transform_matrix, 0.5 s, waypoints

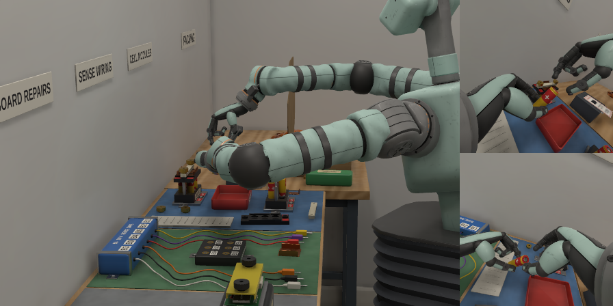R 628 128 198, -11 41 -91, 97 26 0, 19, tips 13 18 104, 13 61 105, 5 37 62. L 619 156 145, 24 -87 -43, -97 -26 -1, 6, tips 13 -26 104, 13 -51 105, 5 -38 53. Base. Camera -609 1670 588, 60 -77 -21, -79 -61 -2
right matrix: -0.233 0.967 -0.107 0.628 0.877 0.257 0.406 0.128 0.420 0.001 -0.908 0.198; gripper: 0.019; thumb: 0.013 0.018 0.104; index: 0.013 0.061 0.105; middle: 0.005 0.037 0.062
left matrix: 0.106 -0.965 0.238 0.619 -0.412 -0.260 -0.873 0.156 0.905 -0.005 -0.425 0.145; gripper: 0.006; thumb: 0.013 -0.026 0.104; index: 0.013 -0.051 0.105; middle: 0.005 -0.038 0.053
base: 0.000 0.000 0.000

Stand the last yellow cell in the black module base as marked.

right matrix: -0.232 0.967 -0.109 0.625 0.867 0.256 0.426 0.136 0.440 0.004 -0.898 0.180; gripper: 0.015; thumb: 0.013 0.022 0.104; index: 0.013 0.057 0.105
left matrix: 0.106 -0.965 0.238 0.619 -0.412 -0.261 -0.873 0.157 0.905 -0.006 -0.425 0.145; gripper: 0.000; thumb: 0.014 -0.037 0.100; index: 0.014 -0.041 0.101
